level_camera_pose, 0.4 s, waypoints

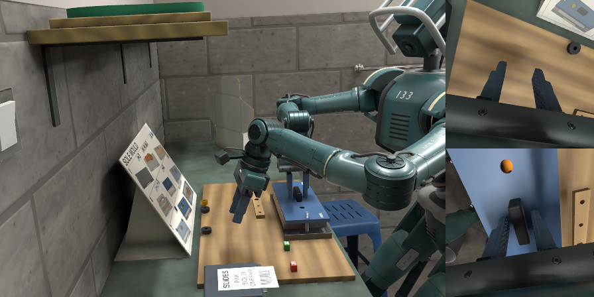R 193 461 1174, 0 100 0, -100 0 -2, 32. L 13 424 969, -35 94 3, -12 -8 99, 38. Base. Camera 547, -1 26 97, 100 5 0
R548615544500600500400500498032 L503606492465594503488492599038 B500500500

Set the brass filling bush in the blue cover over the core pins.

R546610544499600499400499501034
